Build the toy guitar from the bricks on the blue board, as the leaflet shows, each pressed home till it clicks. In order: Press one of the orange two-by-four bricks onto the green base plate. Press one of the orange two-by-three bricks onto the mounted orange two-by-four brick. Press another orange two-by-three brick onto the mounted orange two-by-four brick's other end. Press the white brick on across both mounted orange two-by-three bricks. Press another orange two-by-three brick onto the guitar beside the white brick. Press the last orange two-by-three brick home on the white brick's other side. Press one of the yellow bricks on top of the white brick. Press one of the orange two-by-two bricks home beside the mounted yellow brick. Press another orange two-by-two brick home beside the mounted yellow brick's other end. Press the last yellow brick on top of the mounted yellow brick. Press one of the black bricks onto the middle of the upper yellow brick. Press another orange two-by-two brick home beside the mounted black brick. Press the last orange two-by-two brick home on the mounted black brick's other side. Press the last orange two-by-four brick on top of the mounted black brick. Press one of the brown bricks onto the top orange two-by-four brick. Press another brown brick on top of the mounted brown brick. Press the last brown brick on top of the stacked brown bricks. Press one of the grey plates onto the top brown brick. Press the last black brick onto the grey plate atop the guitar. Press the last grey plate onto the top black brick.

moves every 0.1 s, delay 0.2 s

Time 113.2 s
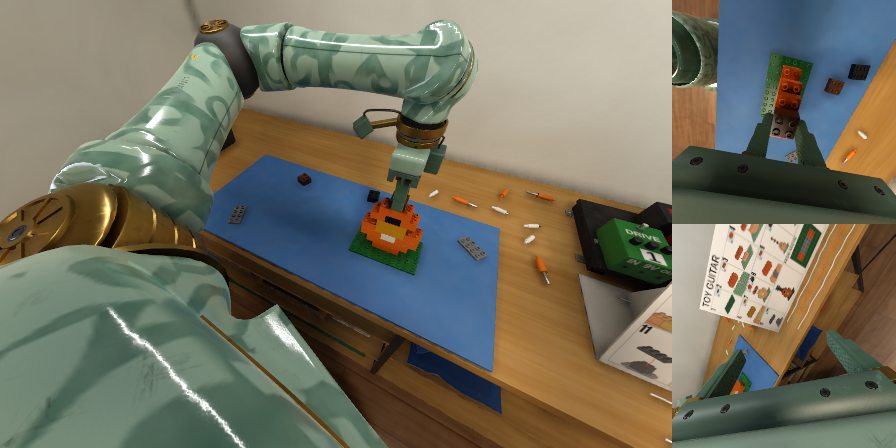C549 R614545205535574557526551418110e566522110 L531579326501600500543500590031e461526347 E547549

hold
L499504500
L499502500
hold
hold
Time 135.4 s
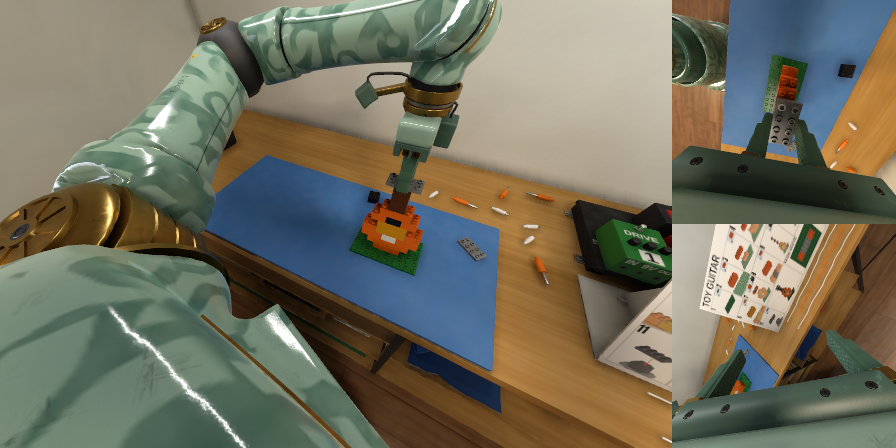C549 R615546205535574557526551418110e566522110 L532568327501600501543499590031e463526347 E547549

L499502501
hold
L499502500
hold
hold
L499502500500500501519
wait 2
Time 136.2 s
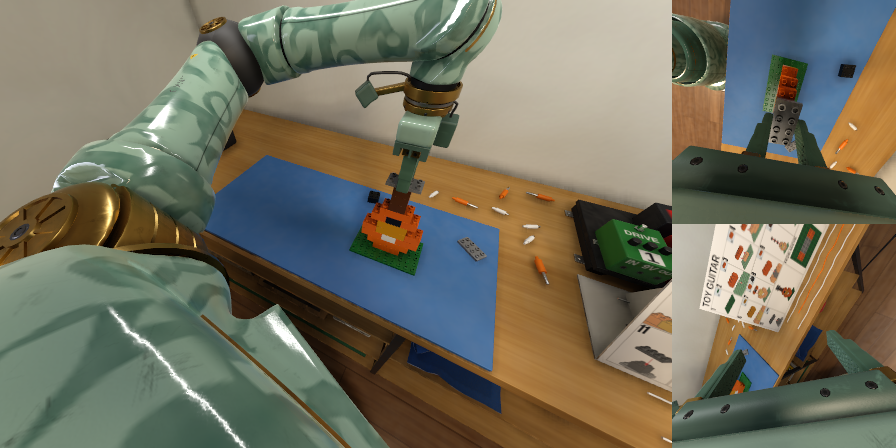C549 R615546205535574557526551418110e566522110 L531568327501600500543499590031e463526347 E547549

hold
L499490501
L499475503500499500500
L499469516
L497474535500498499500
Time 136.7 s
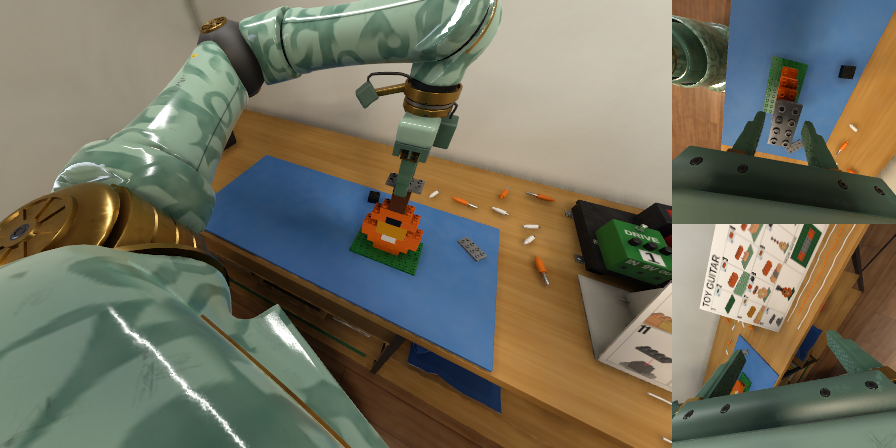C549 R615546205535574557526551418110e566522110 L531567327500600500543500590050e463525346 E547549

L496494548500497499500
L496520549500496500500
L497540544501496500500
L497550537501496500500
L497554532501496500500
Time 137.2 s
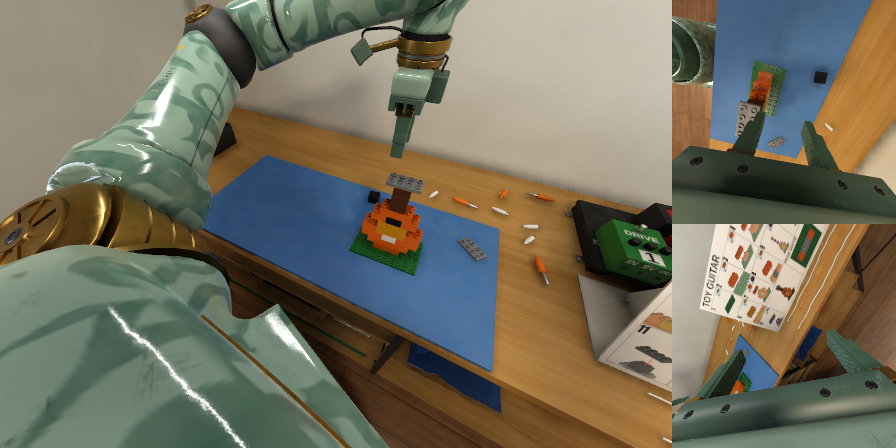C549 R615546205535574557526551418110e566522110 L530561344500600500539500592050e460524346 E547549

L498556530501497500500
L498557530501497500500
L498557529500496500500
L498553525500496500500
L498546519501497500500
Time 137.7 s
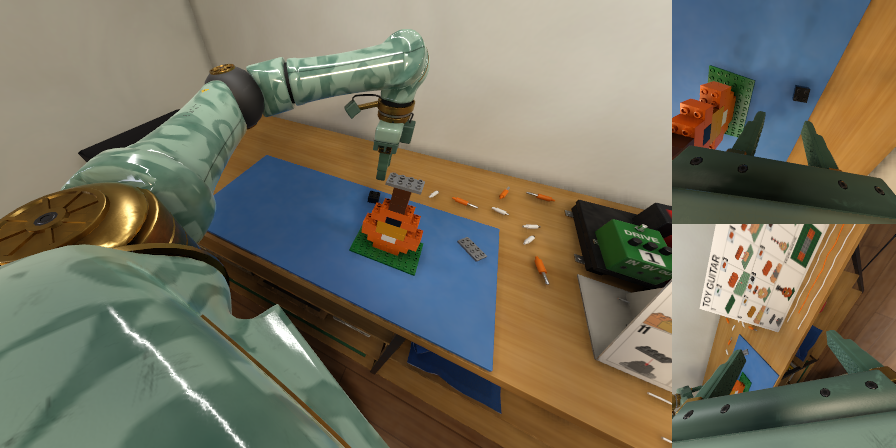C549 R615546205535574557526551418110e566522110 L529589362500600500533500594050e459541348 E547549

L499532511501498499500
L500515504
hold
hold
hold
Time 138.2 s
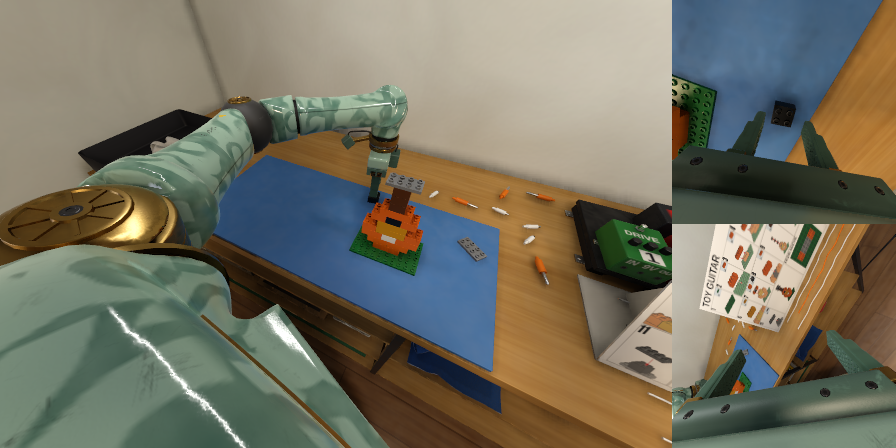C549 R615546205535574557526551418110e566522110 L528608370500600500529500596050e460551347 E547549

hold
hold
hold
L500500499
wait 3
L500510499
L500520499
L499520500
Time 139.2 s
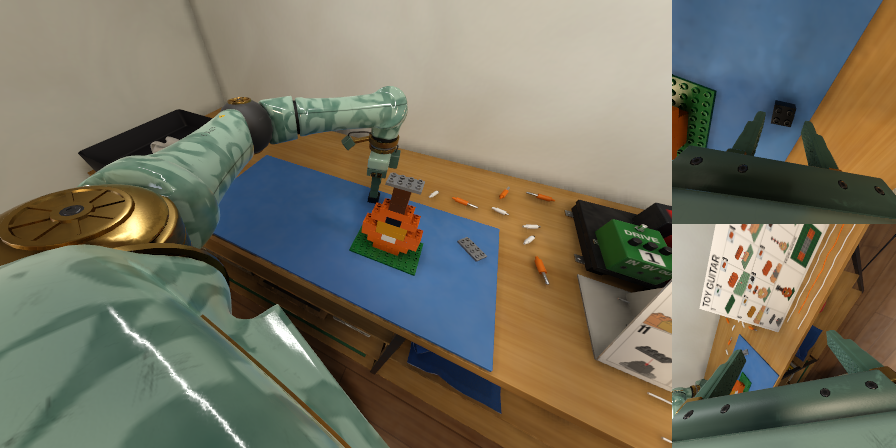C549 R615546205535574557526551418110e566522110 L529608370500600500529500596050e460551348 E547549

L500512500
L500505500
L500501499
hold
L499500500
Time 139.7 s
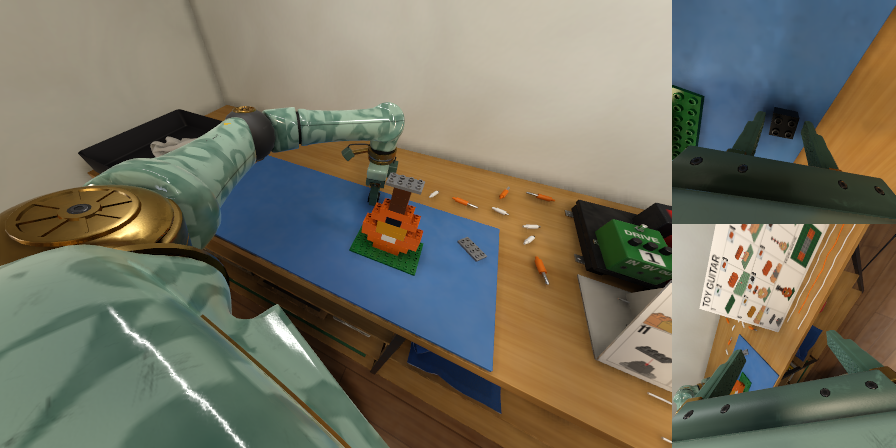C549 R615546205535574557526551418110e566522110 L529616370500600500529500596050e460554347 E547549

L499500500500500500460
L500500500500500500460
L500499500500500500469
hold
L500496500
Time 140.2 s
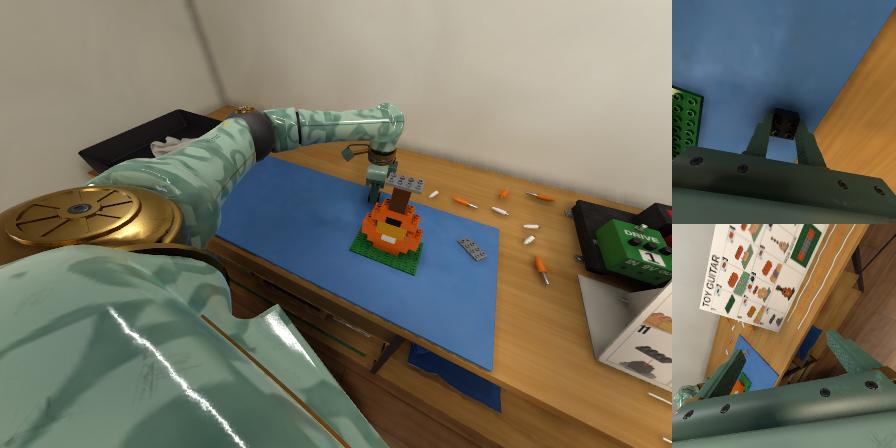C549 R615546205535574557526551418110e566522110 L529616370500600500529500596031e460554347 E547549

L500480499
L500461496500501500500
L501445486500502500500
L502439475500503500500
L503438466500504501500
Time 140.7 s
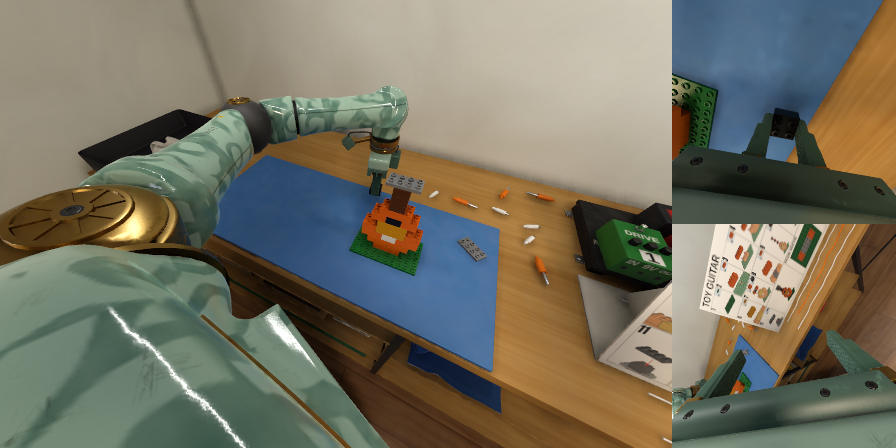C549 R615546205535574557526551418110e566522110 L529605369500600500530500596031e460551347 E547549

L502441460499505501500
L502442457499505501500
L502443455499505500500
L503447452499504500500
L503454449499504501500
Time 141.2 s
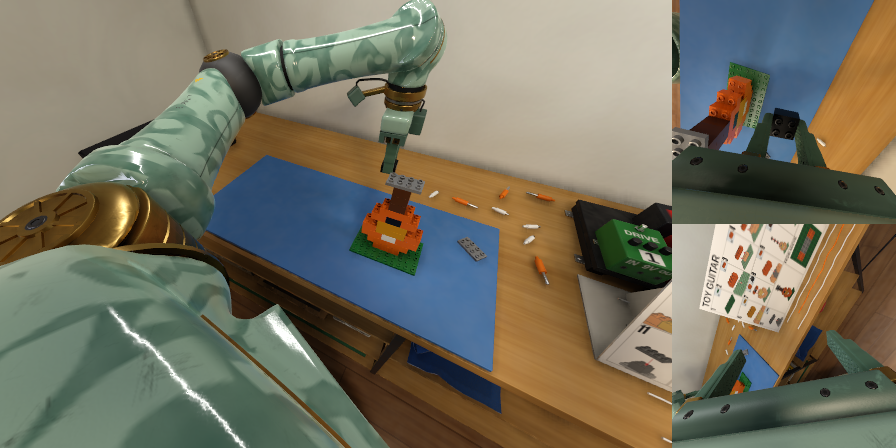C549 R615546205535574557526551418110e566522110 L530574350500600501537499593031e459535348 E547549

L503476452499504501500
L503499460499504501500
L501507476
hold
L500500498
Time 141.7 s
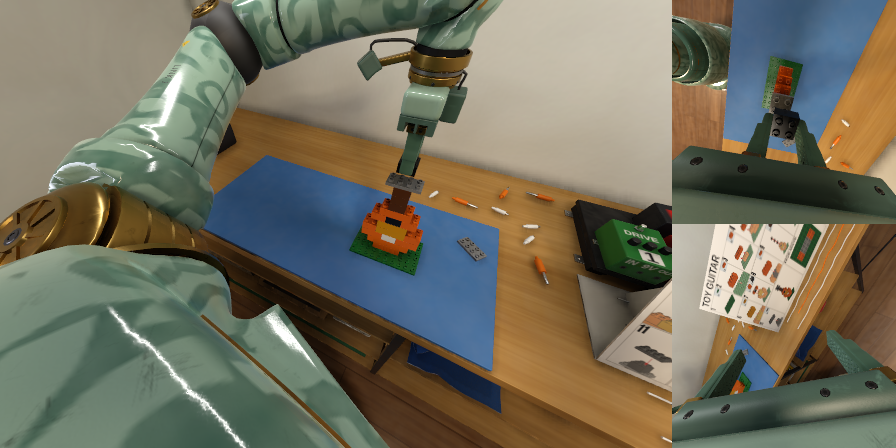C549 R615546205535574557526551418110e566522110 L532560327500600500543500590031e463521346 E547549

hold
L500501500
L500506500
L500511500
L500509501
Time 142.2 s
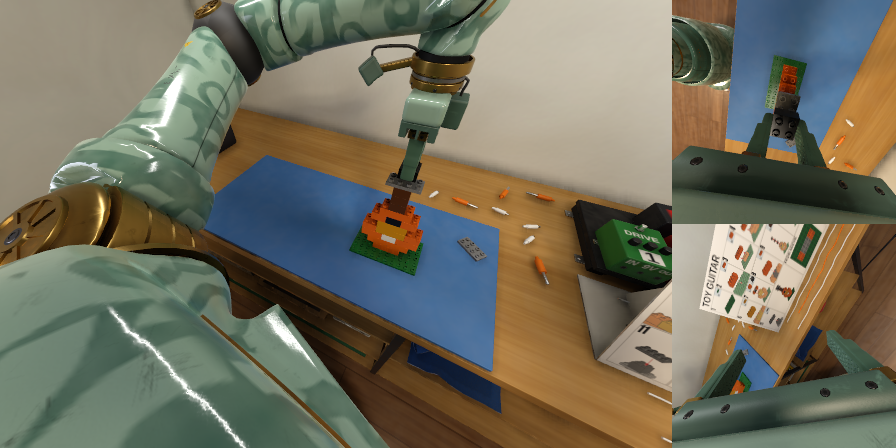C549 R615546205535574557526551418110e566522110 L532561327500600500543500590031e464521345 E547549

L499503502
L498502500
L497503498
L499505498
L500509500500500500500
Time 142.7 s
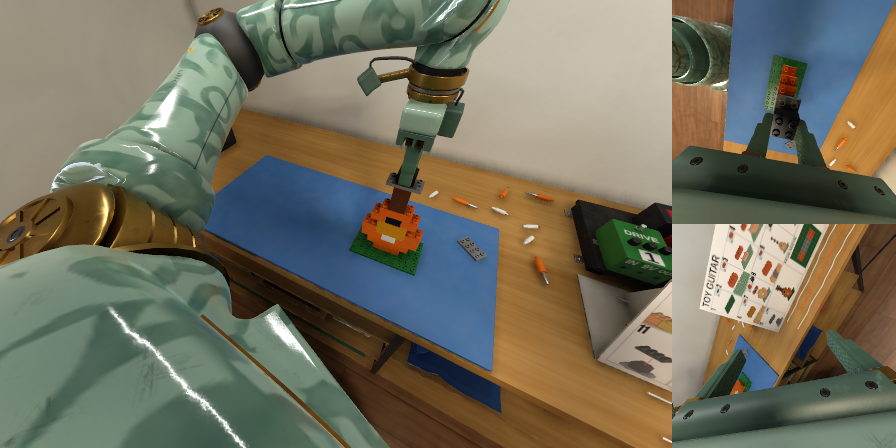C549 R615546205535574557526551418110e566522110 L532564327500600500543500590031e463523346 E547549

L500509500
hold
L500504500
L500502500
hold
hold
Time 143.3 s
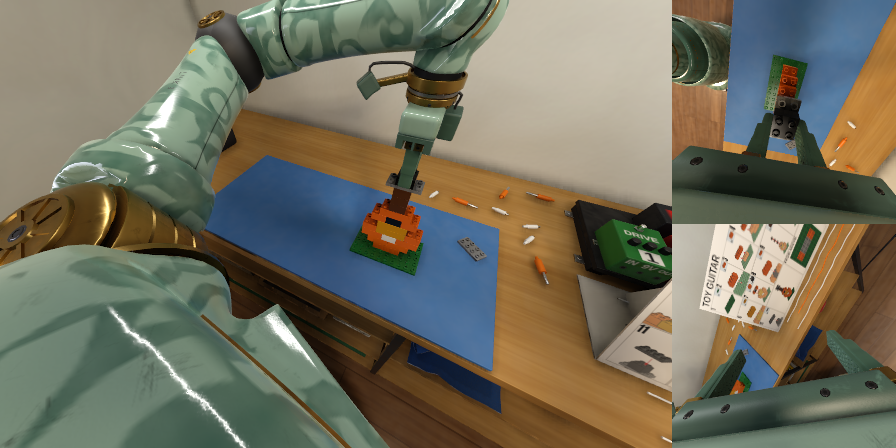C549 R615546205535574557526551418110e566522110 L532565327500600500543500590031e463524346 E547549

L500502500500500500520
hold
hold
hold
L500496499
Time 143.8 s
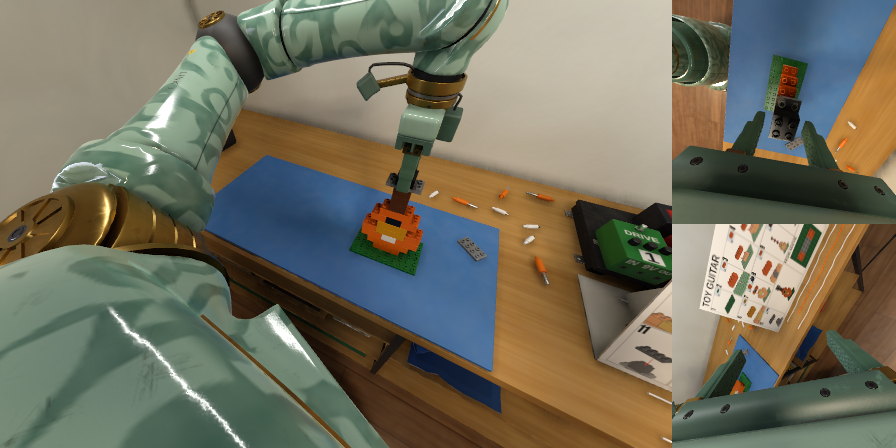C549 R615546205535574557526551418110e566522110 L532565326500600500543500590051e463524346 E547549

L503483500
L510472501
L529477503500502500500
L548491504500506500500
L559505506500518500500e555514490
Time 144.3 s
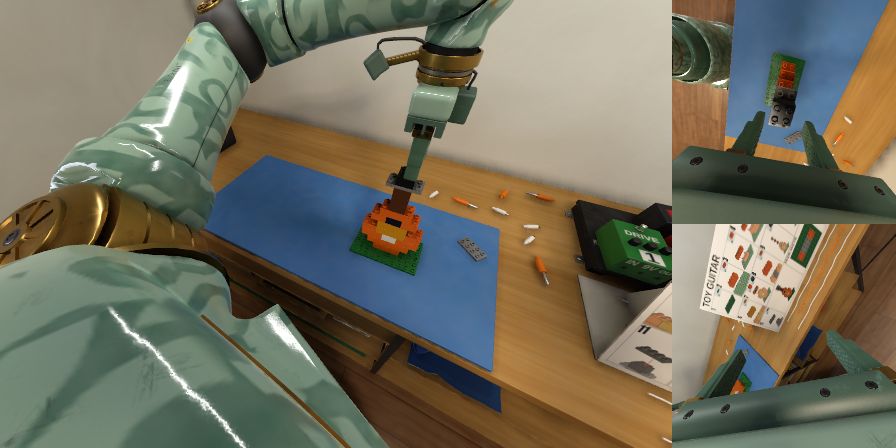C549 R615546205535574557526551418110e566522110 L535558327500600500543500590051e465520345 E547549

L561513506501531499500
L561518502501541499500
L561518496501545499500
L559519487501547499500
L556519479501546499500
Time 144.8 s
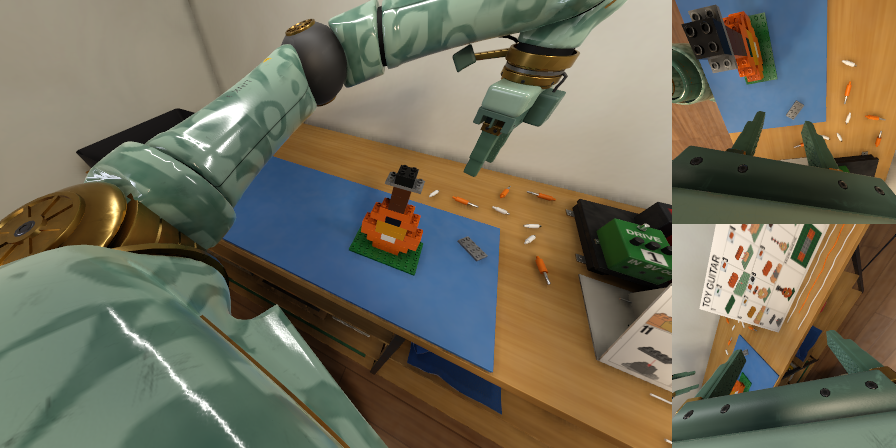C549 R614545205535574557526551418110e566522109 L565561328500600500580500560051e493525337 E547549

L545517475501543499500
L533513476501537499500
L517507485501523499500
L506503494
hold
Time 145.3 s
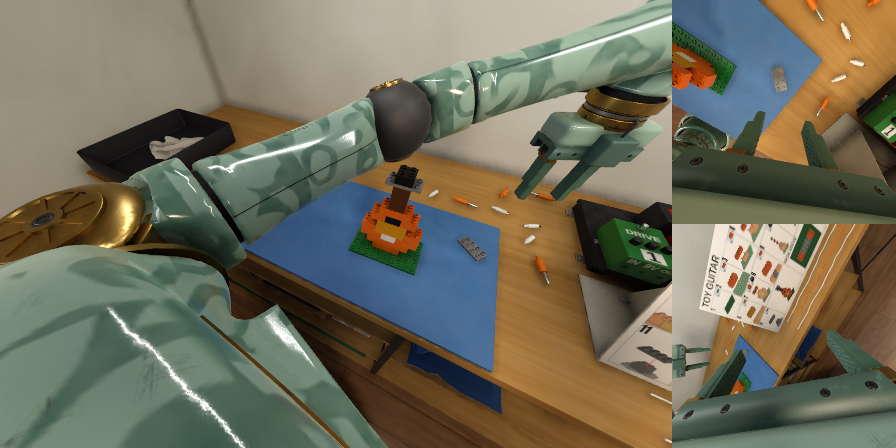C549 R614545205535574557526551418110e566522110 L588569318500600499599500490051e518535318 E547549

hold
hold
B500495505
B501487513
B503478523
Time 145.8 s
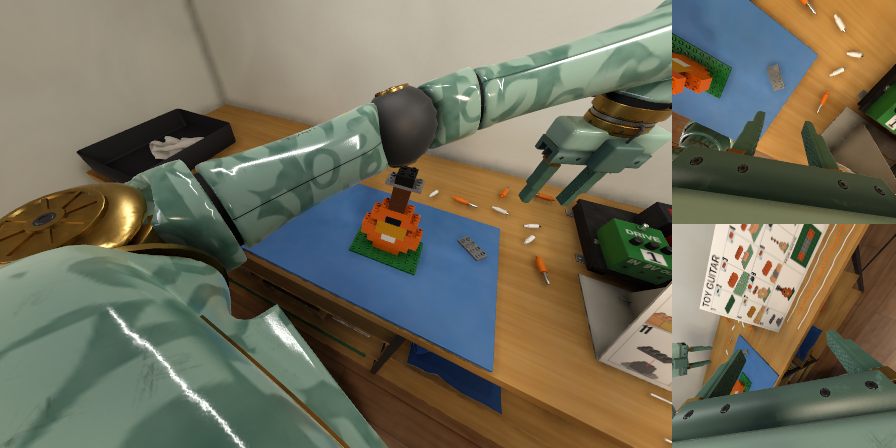C549 R614545205535574557526551418110e566522110 L589569317500600500599500487051e520536316 E547549

B504470531
B504462539
B505456546
B507450552
B508446556
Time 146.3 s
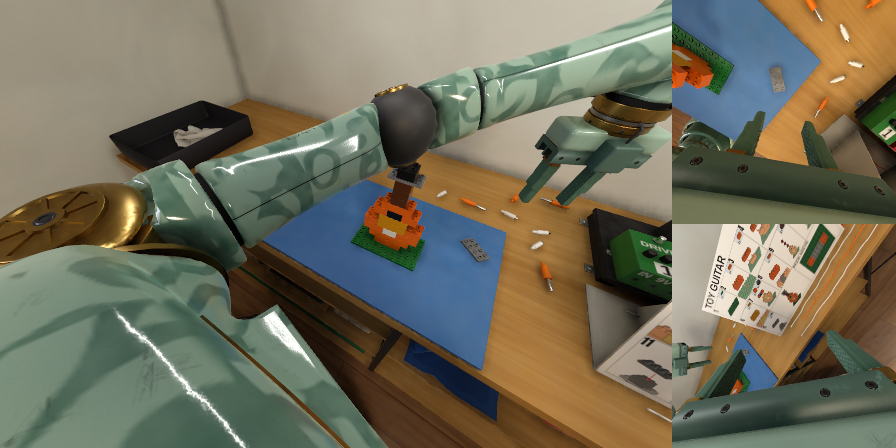C549 R614545205535574557526551418110e563522110 L589569317500600500599500487051e520536317 E547549

B508444559
B508443559
B508444558
B507446556
B506450552
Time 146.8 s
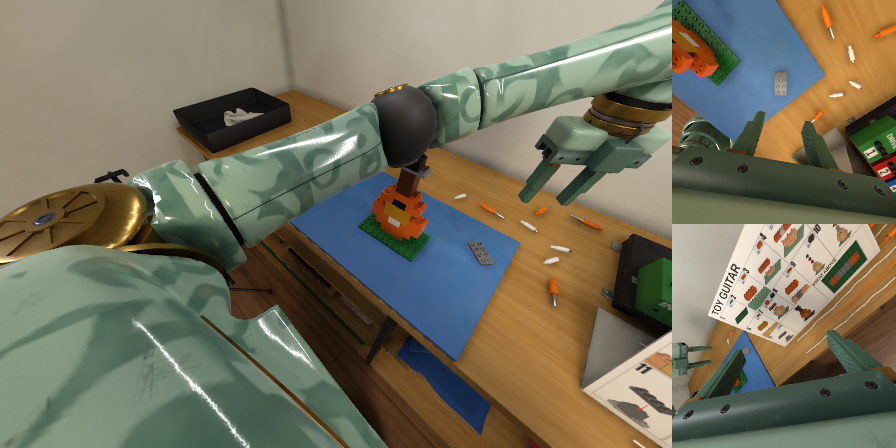C549 R614545205535574557526551418110e562522110 L589569317500600500599500487051e520536317 E547549

B506455547
B505462540
B504469532
B502477523
B501486514
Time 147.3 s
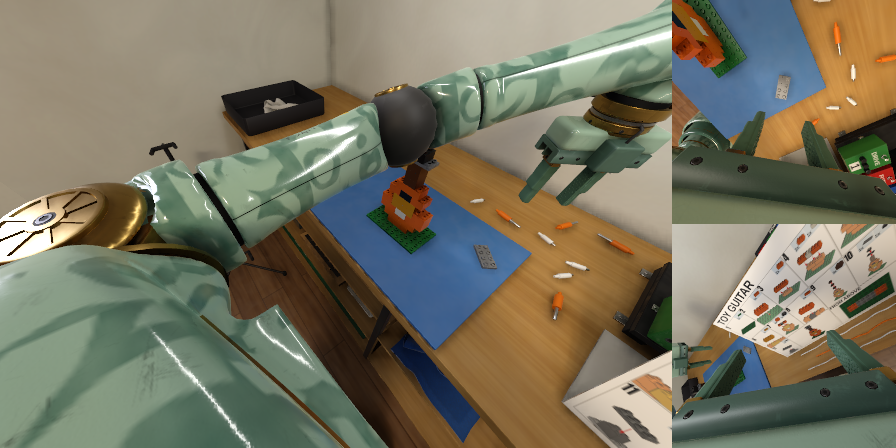C549 R614546205534574557526551418110e563522110 L589569317500600500599500487051e519536317 E547549

hold
hold
hold
hold
L500499499
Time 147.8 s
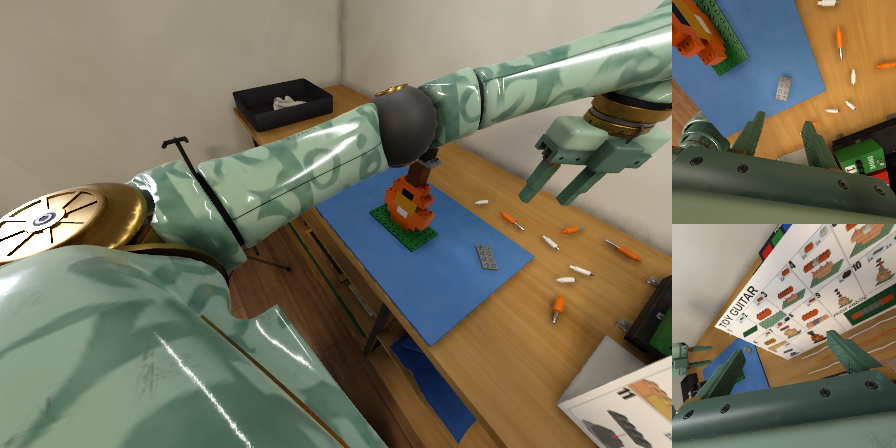C549 R614545205535574557526551418110e566522109 L589569317500600500599500487051e520536316 E547549

hold
hold
hold
L500513500
L499528501
L499543502
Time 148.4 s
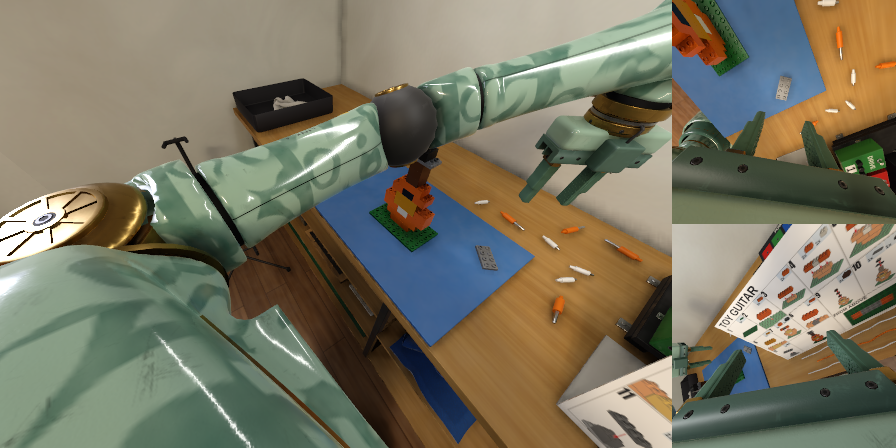C549 R614545205535574557526551418110e566522110 L589570317500600500599500487051e520536316 E547549

L500551502
L500555501
L499554501
L499546501
L499535501
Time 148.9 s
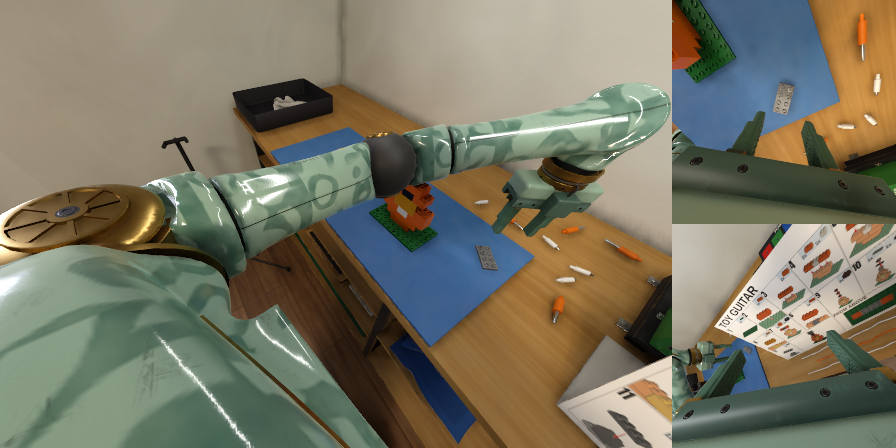C549 R614545205535574557526551418110e566522110 L589594318500600500599500487051e518551317 E547549

L500520500
hold
hold
hold
hold
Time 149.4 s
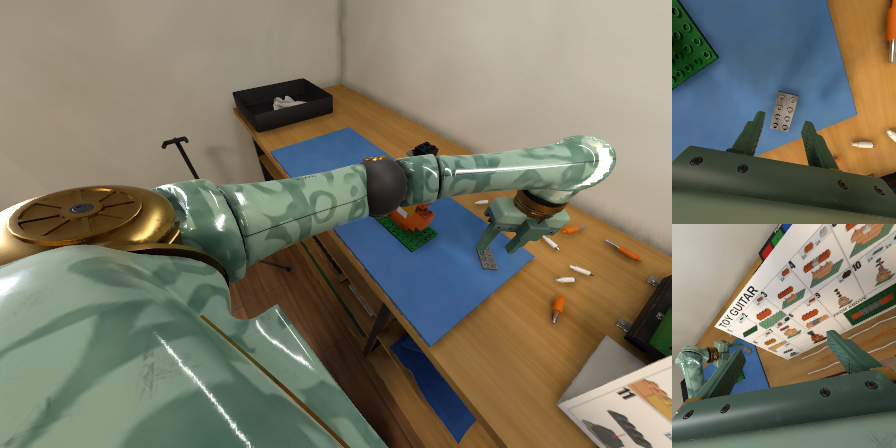C549 R614545205535574557526551418110e566522110 L589607318500600500599500487051e517560316 E547549

hold
hold
L499498500
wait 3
L500514499
L500526499500501500500
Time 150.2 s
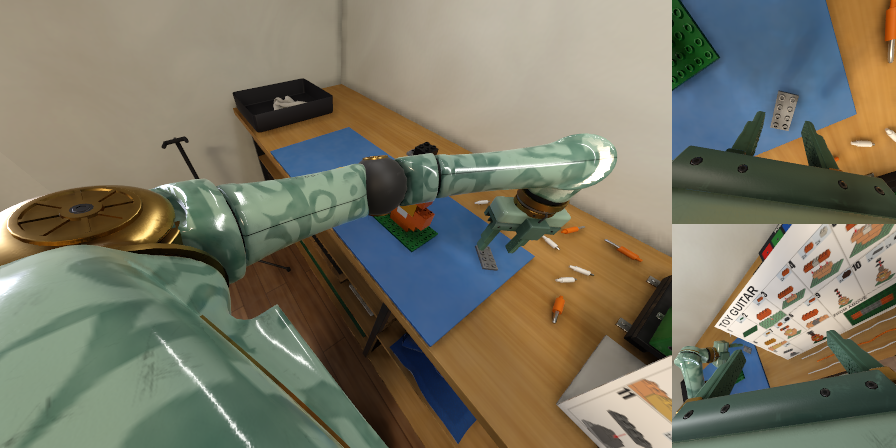C549 R614545205535574557526551418110e566522110 L589607318500600500599500487051e517560316 E547549

L500525499
L500514500
L499506499
hold
hold
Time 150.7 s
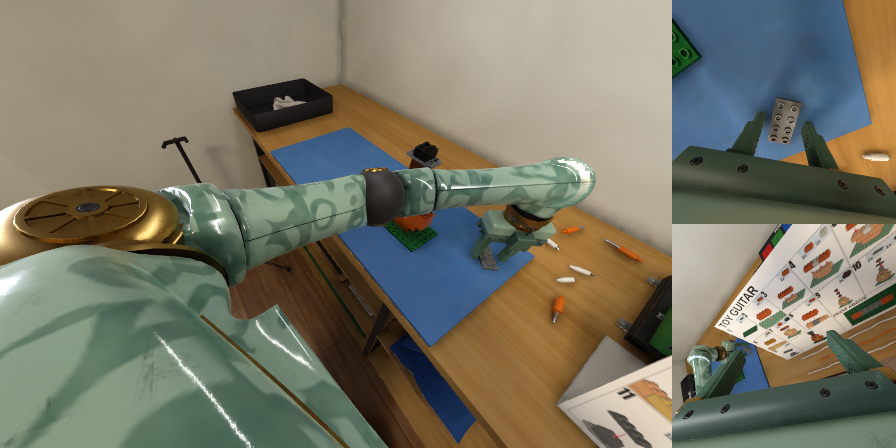C549 R614545205535574557526551418110e566522110 L589616318500600500599500486051e516564315 E547549

L500499500
L500499500500500500460
L500499500500500500460
L500499500500500500460
L500499500500500500490
L499497500500500500490
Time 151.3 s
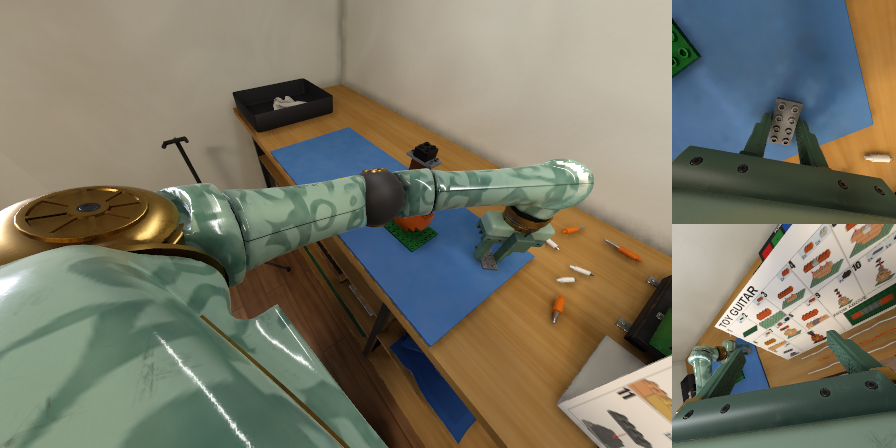C549 R614545205535574557526551418110e566522110 L589616318500600500599500486031e516564315 E547549

L497482501500498500490
L494464504500496500500
L486450509500492500500
L478443514500488500500
L471441517500485500500
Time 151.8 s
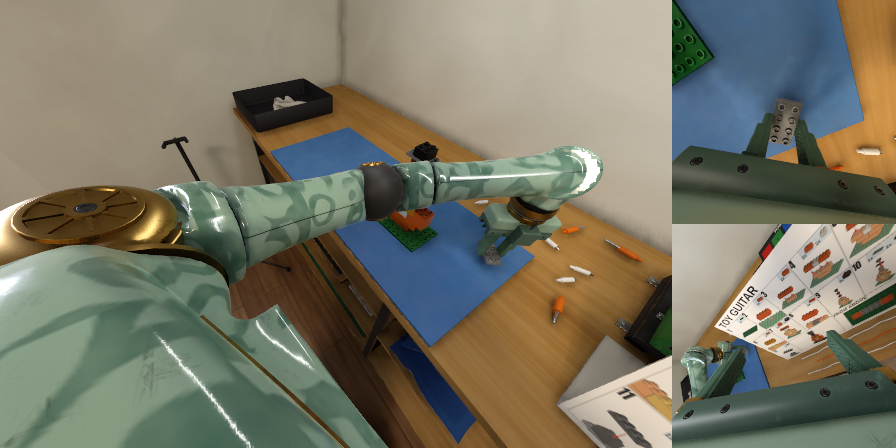C549 R614545205535574557526551418110e566522110 L588609319500600500599500488031e515561317 E547549

L468442518499483501500
L467442519499482501500
L467442519499482501500
L466444520500482501500
L464447521500482501500
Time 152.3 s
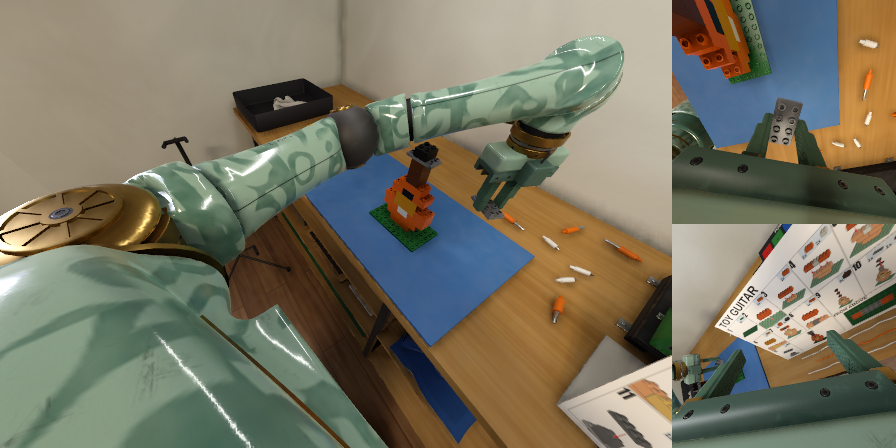C549 R614545205535574558526551418110e566522110 L574579327501600501599499515031e504545332 E547549

L458455525499482501500
L453467528499483501500e455467514
L456488526499485500500e456484514
L465505521500487500500e464497511
L480509512500492501500e479502506
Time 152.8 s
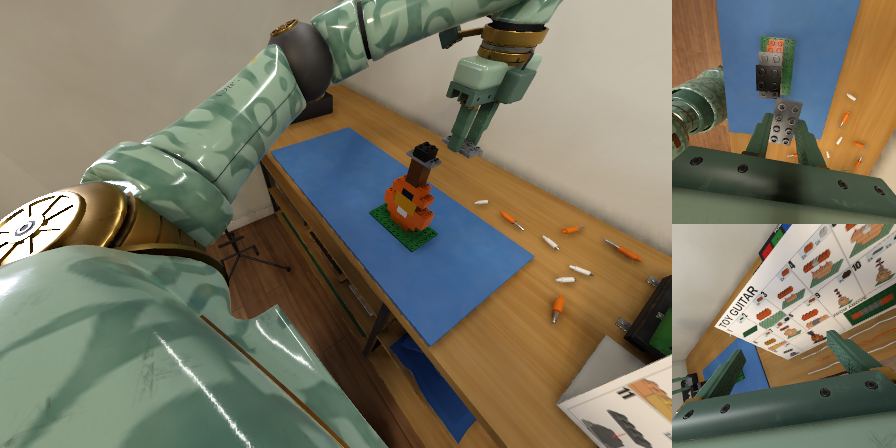C549 R614545205535574558526551418110e566522110 L554555340501600501589499545031e485524341 E547549

L492503504e493501502
hold
L501499500500500500500
L500500500
L500505499
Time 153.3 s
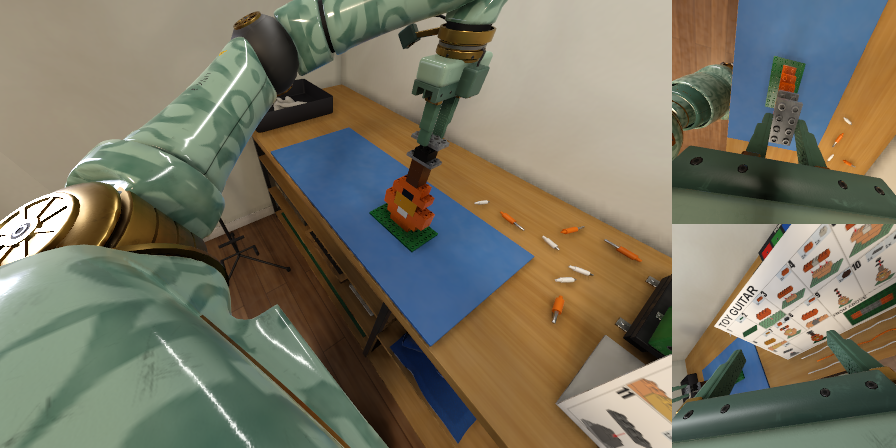C549 R614546205535574557526551418110e566522110 L545557345500600501583500556031e476524344 E547549

L501510498
L501509500
L499504502
L498501502
L497502500
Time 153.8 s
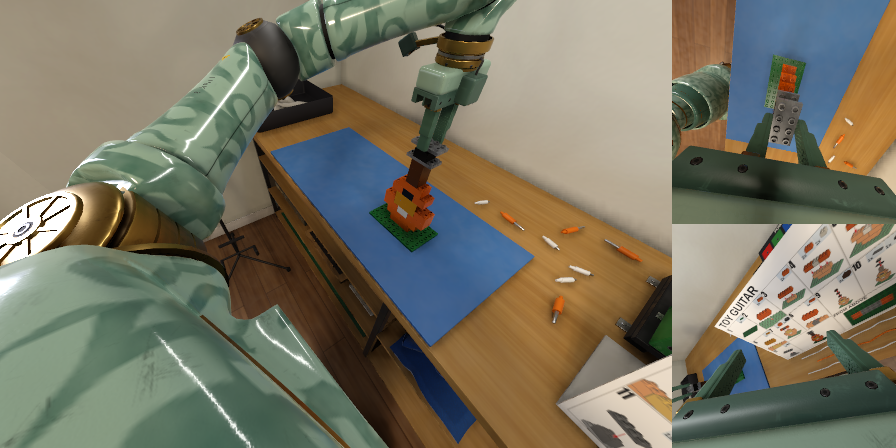C549 R615546205535574557526551418110e566522110 L545560345500600500583500556031e476526344 E547549

L498506499
L500508499
L501509500
L501506501
L500504501
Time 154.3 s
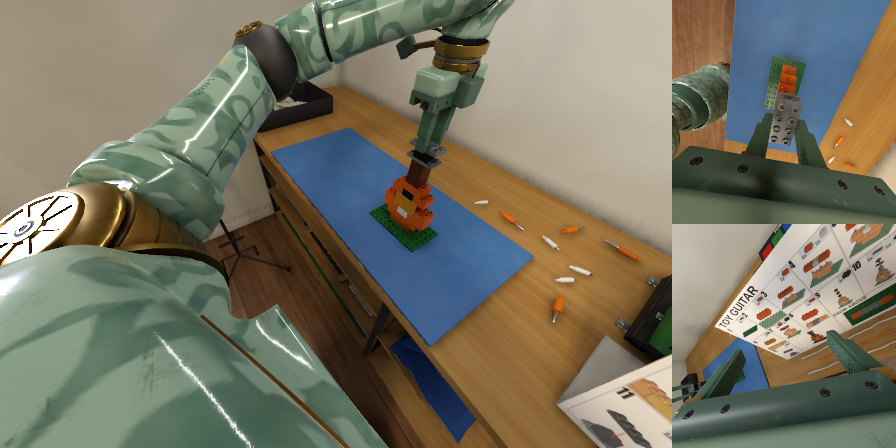C549 R615546205535574557526551418110e566522110 L545561345501600501583499556031e475527345 E547549

L500502501
L500501500
hold
hold
L500501500500500500529
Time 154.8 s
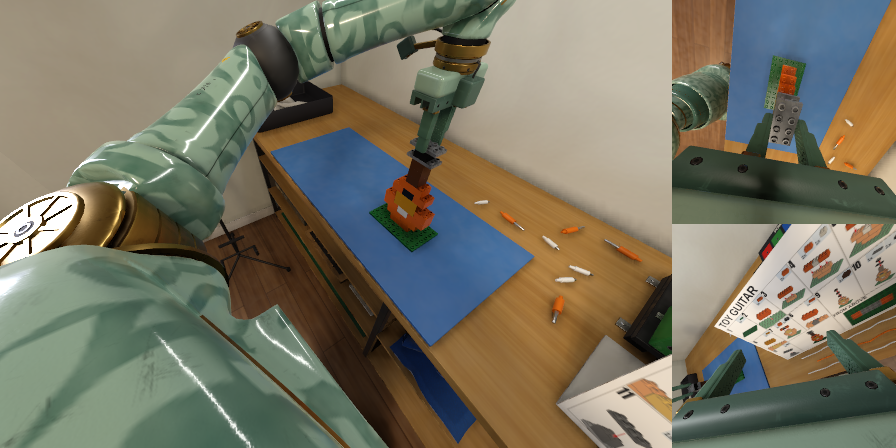C549 R615546205535574557526551418110e566522110 L545561346500600501583500556031e475526345 E547549

hold
hold
hold
L498491498
L495475496
L484468486
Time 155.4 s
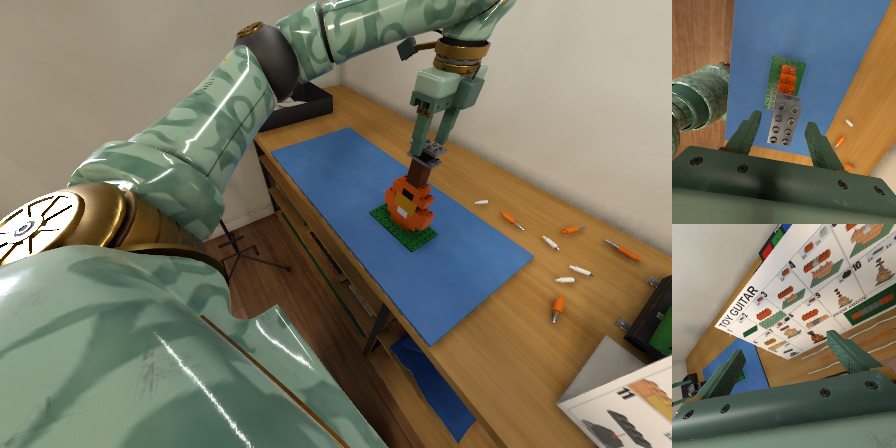C549 R615546205535574557526551418110e566522110 L545561346500600501583500556060e475526344 E547549

L468475472
L456486462
L451493459
L454497461
L460500466e465488495
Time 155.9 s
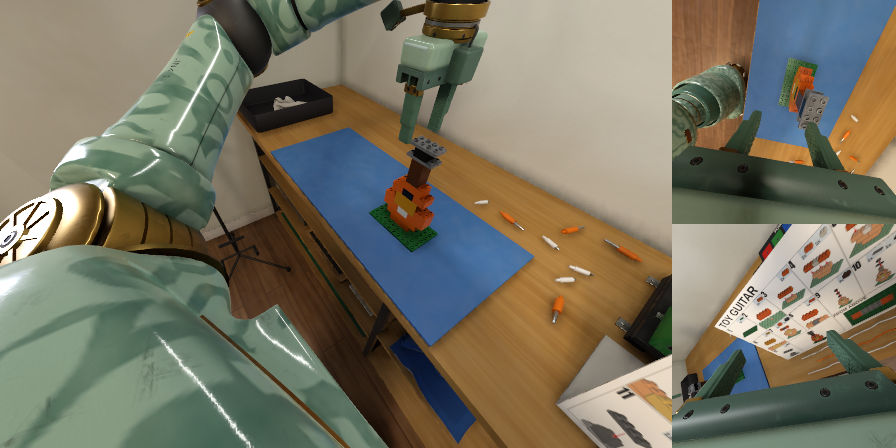C549 R615546205535574557526551418110e566522110 L533550336501600501583499556060e465517344 E547549

L473501476e474485493
L487501488
L496500497
hold
hold
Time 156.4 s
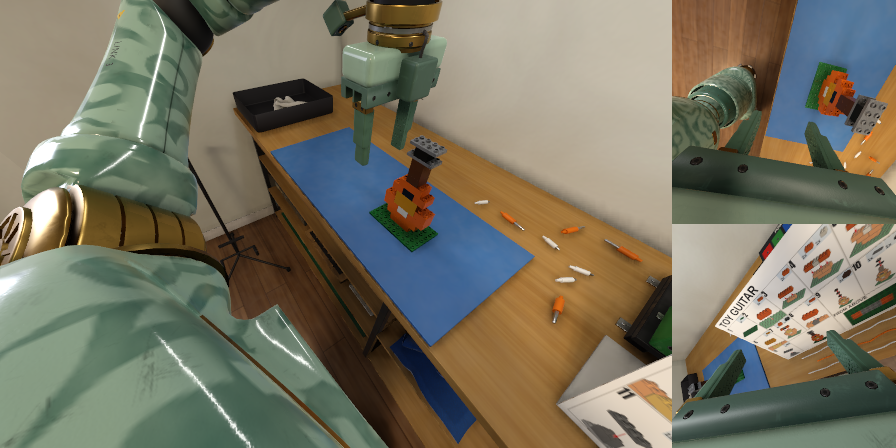C549 R615545205535574558526551418110e566522110 L517549321501600501583499556060e450512342 E547549

hold
hold
hold
hold
hold
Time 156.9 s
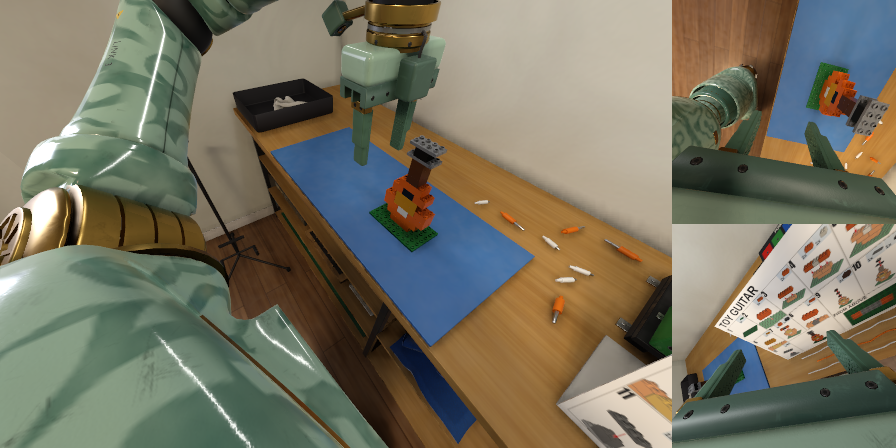C549 R614545205535574557526551418110e566522110 L516549321500600500583500556060e449512342 E547549

hold
hold
hold
hold
hold
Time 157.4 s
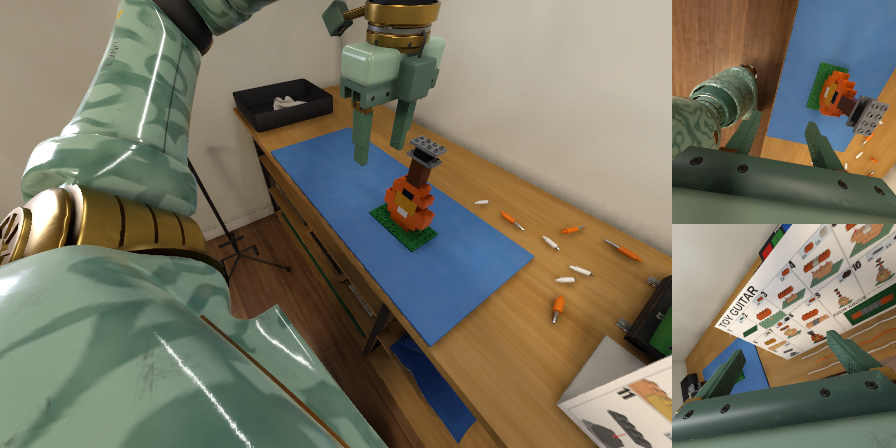C549 R614545205535574557526551418110e566522110 L516549321500600500583500556060e449512342 E547549

done
